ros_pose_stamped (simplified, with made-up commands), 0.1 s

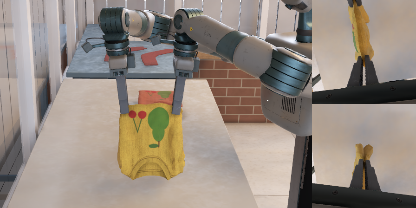R 695 -18 254, -10 5 -99, -43 -90 0, 6. L 559 46 253, 10 -5 -99, -43 -90 0, 7. Base. Camera 1246 1284 792, -42 -84 -35, -90 44 2
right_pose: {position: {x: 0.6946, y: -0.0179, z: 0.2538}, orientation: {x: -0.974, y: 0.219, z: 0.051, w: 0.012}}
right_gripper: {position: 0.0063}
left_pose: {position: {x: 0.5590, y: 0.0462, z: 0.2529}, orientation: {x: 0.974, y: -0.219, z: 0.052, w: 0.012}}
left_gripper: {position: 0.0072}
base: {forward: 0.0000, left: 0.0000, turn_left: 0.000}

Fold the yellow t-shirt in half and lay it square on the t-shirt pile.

right_pose: {position: {x: 0.6960, y: -0.0140, z: 0.2539}, orientation: {x: -0.976, y: 0.210, z: 0.047, w: 0.012}}
right_gripper: {position: 0.0000}
left_pose: {position: {x: 0.5583, y: 0.0475, z: 0.2529}, orientation: {x: 0.976, y: -0.211, z: 0.052, w: 0.011}}
left_gripper: {position: 0.0000}
